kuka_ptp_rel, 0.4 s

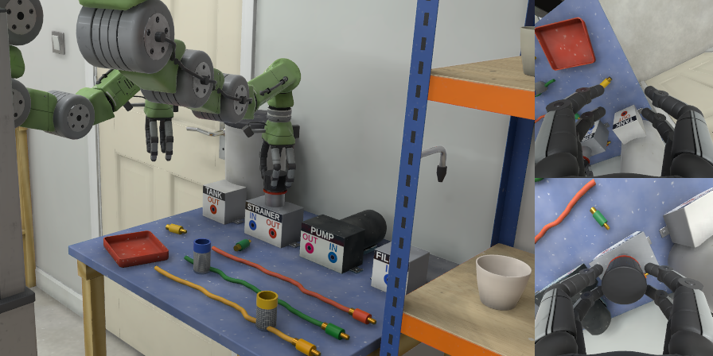R joints -18 60 -3 39 140 119 97, 665 -3 159, 0 0 -100, 49 87 0, 58, tips 18 -37 147, 18 37 146, -18 37 146, -18 -37 146. L joints 7 -10 71 58 105 164 -22, 499 253 201, 0 0 -100, 50 86 0, 56, tips 18 36 147, 18 -36 147, -18 -36 147, -18 36 147. Torso joints 831. Base. Camera -541 -1066 667, 71 64 -30, 68 -73 4

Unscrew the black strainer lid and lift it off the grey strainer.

R: PTP_REL {A1 -0.05, A2 -0.84, A3 0.47, A4 0.89, A5 -0.27, A6 0.19, A7 -0.74}
R: GRIP(48.1)
R: SET_thumb({thumb_x 0.0, thumb_y 5.0, thumb_z -0.1})
R: SET_index({index_x 0.0, index_y -5.8, index_z 0.0})
R: SET_middle({middle_x 0.0, middle_y -5.7, middle_z 0.0})
R: SET_ring({ring_x 0.0, ring_y 5.4, ring_z 0.0})
